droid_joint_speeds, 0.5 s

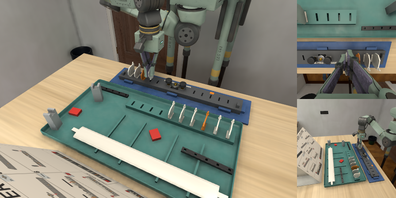R joints 74 108 -61 131 -58 98 59, 529 -7 86, 1 0 -100, 11 -99 0, 2. Torso joints 576. Base. Camera 1009 312 468, -61 -42 -67, -55 83 -2

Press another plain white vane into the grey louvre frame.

[0.09, -0.06, -0.01, 0.09, -0.03, -0.01, -0.02, 1.00, 0.001, 0.000, 0.000, 0.000]
